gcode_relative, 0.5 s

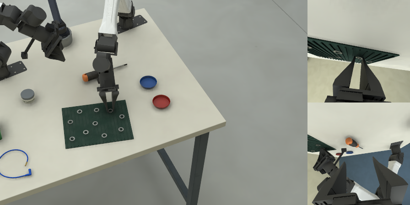R 207 -85 121, 33 72 -61, -93 35 -8, 75. L 480 -27 16, 65 -27 -71, 38 92 0, 19. Camera 1582 -594 1398, -55 39 -74, 55 83 2

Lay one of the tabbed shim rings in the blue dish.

T2 G91 G1 X-5.1 Y4.4 Z7.2 A1.2 B1.6 C-0.1 S16.5
